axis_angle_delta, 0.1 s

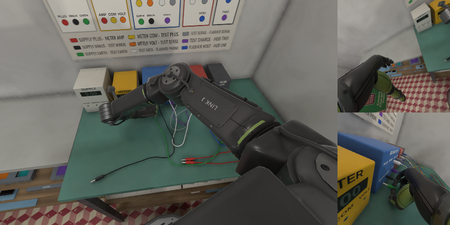R 553 -210 24, 29 -43 -85, -25 -89 37, 0, tips 19 36 106, 20 55 108, 7 45 63, -10 43 55, -23 43 51. L 332 327 258, 0 0 -100, -100 0 0, 96, tips 15 12 123, 21 -106 124, 4 -106 125, -13 -107 122, -28 -104 102. Base. Head -29 49. Camera 90 -36 575, 57 -32 -76, -49 -87 0

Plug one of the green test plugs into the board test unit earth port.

right position: 0.2 0.0 0.0; rotation: 0.03 0.60 -0.80 0.1; thumb: 0.1 0.8 -0.4; index: 0.0 -0.9 -0.6; middle: 0.0 0.0 -0.1; ring: -0.1 0.0 0.0; little: 0.0 0.0 0.0
left position: 0.0 0.1 0.0
base: 0.0 0.0 0.0
